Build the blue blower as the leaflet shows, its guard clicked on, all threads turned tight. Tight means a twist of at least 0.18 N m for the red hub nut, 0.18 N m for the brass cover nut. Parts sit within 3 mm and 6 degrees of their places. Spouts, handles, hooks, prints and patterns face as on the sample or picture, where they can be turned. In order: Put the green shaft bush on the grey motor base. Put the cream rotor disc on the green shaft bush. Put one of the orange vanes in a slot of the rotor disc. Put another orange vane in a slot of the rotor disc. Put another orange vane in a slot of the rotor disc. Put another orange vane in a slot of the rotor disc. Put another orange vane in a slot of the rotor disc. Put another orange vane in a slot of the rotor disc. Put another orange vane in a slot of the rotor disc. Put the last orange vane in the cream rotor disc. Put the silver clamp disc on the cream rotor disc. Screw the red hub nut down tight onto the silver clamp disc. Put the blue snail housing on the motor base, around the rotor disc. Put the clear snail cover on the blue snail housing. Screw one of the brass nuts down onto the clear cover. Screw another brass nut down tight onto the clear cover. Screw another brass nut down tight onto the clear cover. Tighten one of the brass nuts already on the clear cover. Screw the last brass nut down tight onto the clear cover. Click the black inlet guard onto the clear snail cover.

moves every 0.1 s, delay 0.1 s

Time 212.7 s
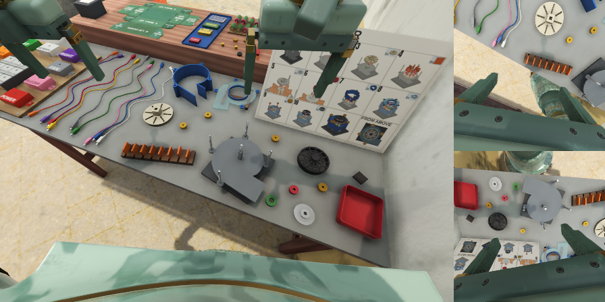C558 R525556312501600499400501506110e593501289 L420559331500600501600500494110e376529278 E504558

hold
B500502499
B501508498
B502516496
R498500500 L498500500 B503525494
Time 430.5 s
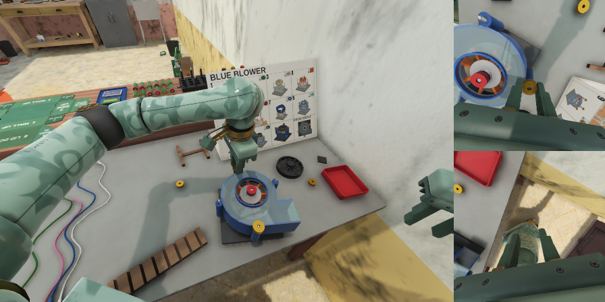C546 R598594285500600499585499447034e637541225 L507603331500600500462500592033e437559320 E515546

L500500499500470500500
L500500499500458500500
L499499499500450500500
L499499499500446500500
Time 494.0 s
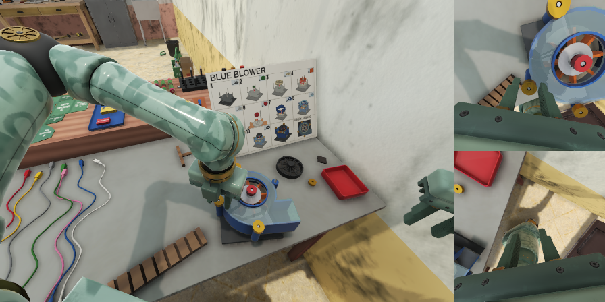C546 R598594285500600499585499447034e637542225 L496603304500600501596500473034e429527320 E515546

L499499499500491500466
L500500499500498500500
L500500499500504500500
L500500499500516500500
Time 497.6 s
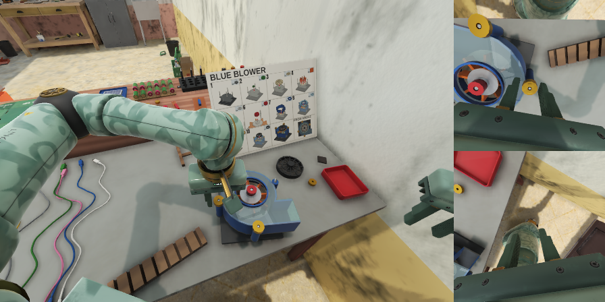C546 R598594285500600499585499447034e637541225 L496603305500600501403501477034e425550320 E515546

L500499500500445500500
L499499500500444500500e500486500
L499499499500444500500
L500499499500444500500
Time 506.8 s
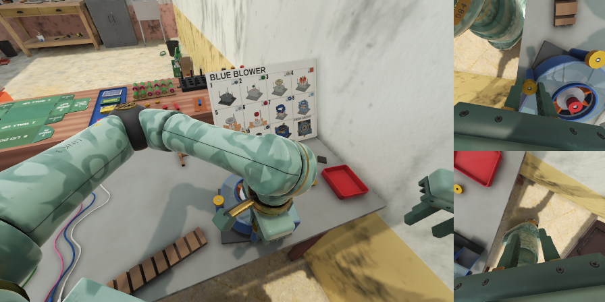C546 R598593285500600499585500447034e637541225 L518603289501600501480499598025e453559320 E515546

L500500500500520500500
hold
L500500500500501500500
hold
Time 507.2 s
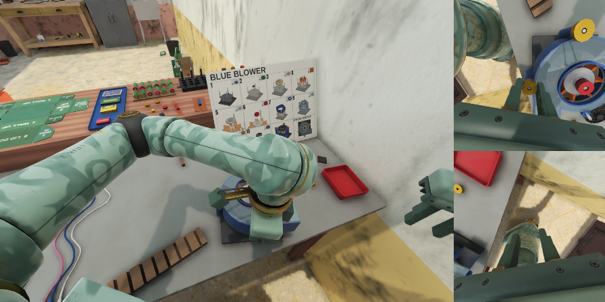C546 R598593285500600499585499447034e637541225 L518603289501600501514499599025e454562319 E515546

hold
L499500500500498500510
L499500500500494500509
L500500499500482500500
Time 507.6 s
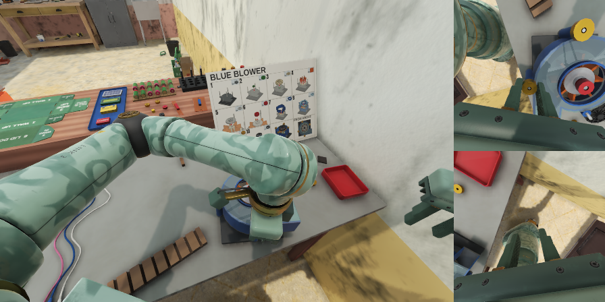C546 R598593285500600499585499447034e637541225 L518603289501600501514499599034e454562319 E515546

L500500499500469500500e500491502
L500499499500458500500
L500499499499450500500
L499500500500447500500e499481503
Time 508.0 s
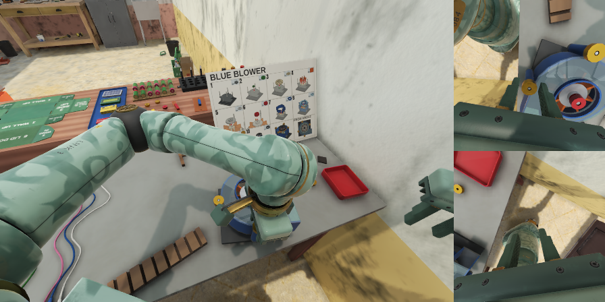C546 R598593285500600499585499447034e637541225 L518603289501600501472499596034e454558320 E515546

L499500500500446500500
L500499499500446500500
L500499499500446500500
L500499500500446500500e501482501
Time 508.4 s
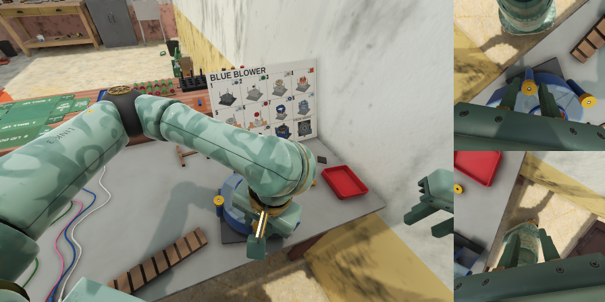C546 R598594285500600499585499447034e637542225 L518604289500600500411500545034e454549321 E515546

L500499500500447500500
L500499500500446500500
L500499500500446500500
L499500499500447500500e502483499
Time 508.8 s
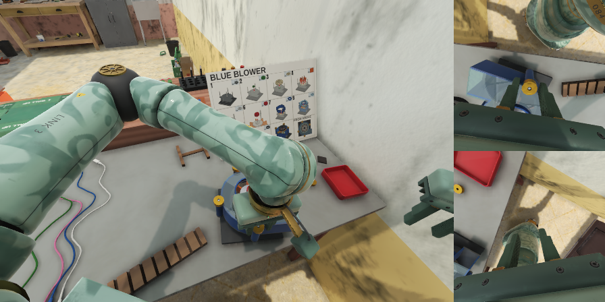C546 R598594285500600499585499447034e637541225 L518603289501600501406501465034e454540321 E515546

L499500499500447500500
L500499500500446500500
L500499500500446500500
L500499499500446500500e504482496
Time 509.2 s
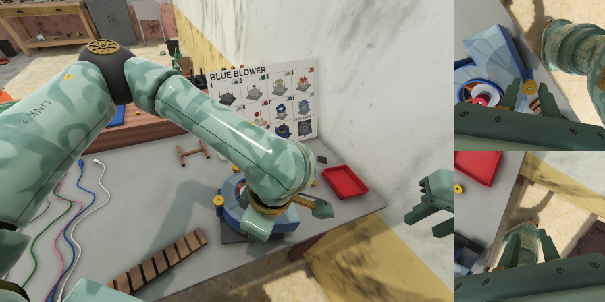C546 R598593285500600499585499447034e637541225 L519603289501600501462501408034e456531320 E515546

L499499499500446500500
L499500500500447500500
L500500500500447500500
L500499499500447499500
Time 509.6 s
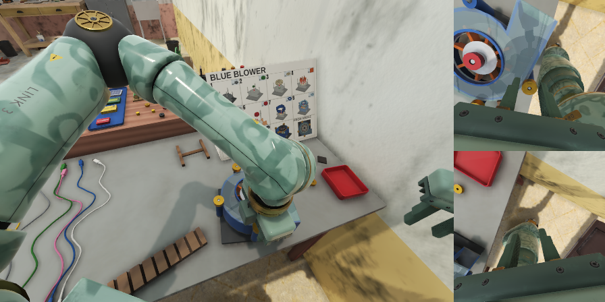C546 R598594285500600499585499447034e637541225 L518603289500600501541501409034e458523318 E515546

L500499499500446499500
L499499500499445500500e505482492
L499499500499447500500
L500500500500454500500
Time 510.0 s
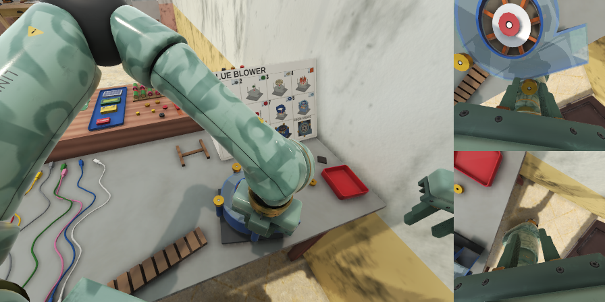C546 R598594285500600499585499447034e637542225 L519603289501600500595499468034e461514315 E515546

L500500499500464500500
L500499499500478500500
L500499500500491500466
L499500500500499500500
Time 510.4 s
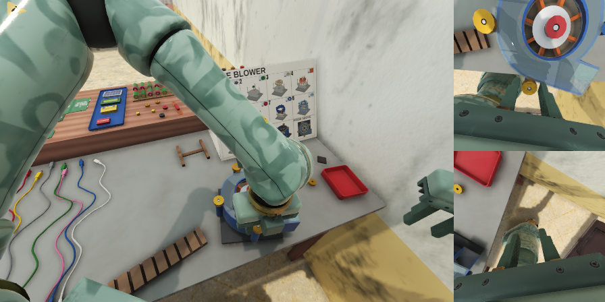C546 R598594286500600499585499447034e637542225 L519603289501600500598499522034e463508311 E515546

L499500500500504500500
L499500500500516500500
L500500500500529500500
L500500500500542500500
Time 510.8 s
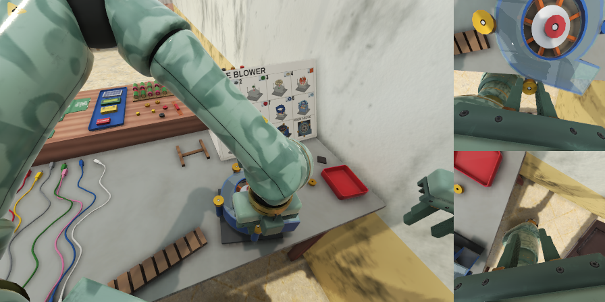C546 R598594286500600499585500447034e637542225 L519603289501600500599499514023e463509312 E515546

L500500500500551500500
L500500500500555500500e491525512
L500500500500555500500
L500500500500555500500
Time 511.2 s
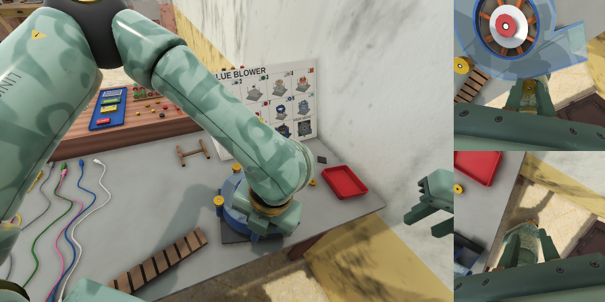C546 R598594285500600499585500447034e637541225 L519603289501600500583500445023e459517316 E515546

L500500500500555500500
L500500500500555500500
L500500500500555500500
L500501500500555500500
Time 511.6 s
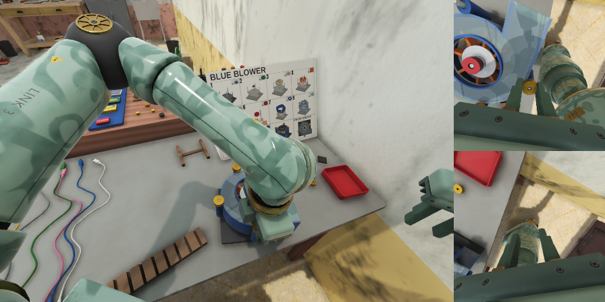C546 R598593285500600499585500447034e637541225 L518603289501600501515501401023e457526319 E515546

L500502500500555500500
L500503500500555500500e495525504
L500504500500555500500
L500504500500555500500
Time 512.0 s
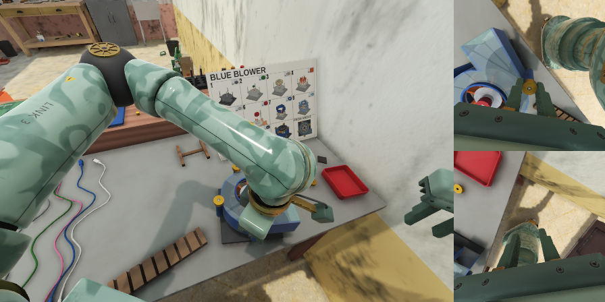C546 R598594285500600499585500447034e637541225 L518603289501600501436501423023e455535321 E515546

L500505499500555500500
L500505499500555500500e499525500
L500505499500554500500e498526500
L500505500499549500500e498523499
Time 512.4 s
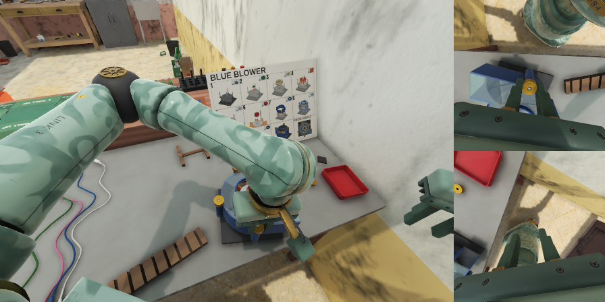C546 R598594285500600499585499447034e637542225 L518603289501600501400501494023e454543322 E515546

L499504500499540500500e498518499
L499504499500523500500
L499504499500509500500
L499504499500503500500
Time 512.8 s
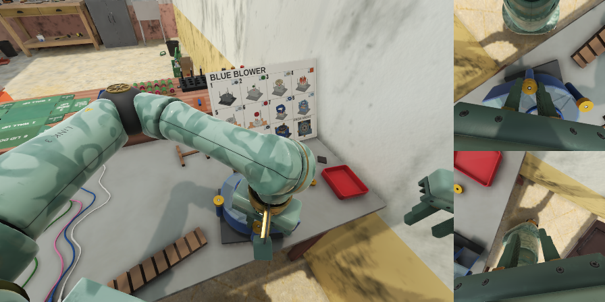C546 R598594285500600499585499447034e637541225 L518603289501600500411501546024e453549321 E515546

hold
R499500502500498500505
R496504509500490500500 L499502499
R491509518500480500500 L499500499500501500510
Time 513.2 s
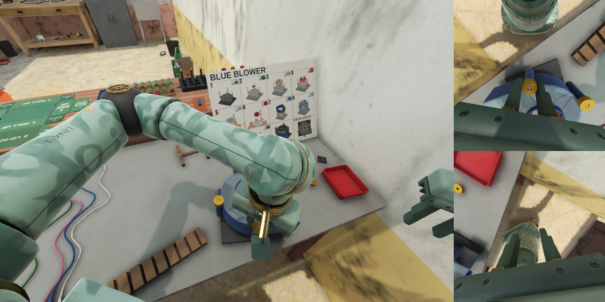C546 R598594286500600499585500448039e637541225 L518603289501600500412501548024e453550321 E515546

R486515531500468500500 L499500499500501500509
R482519540500458500500 L499498499
R479522544500454500500 L499489499
R479523545501452500500 L499479500500499500500
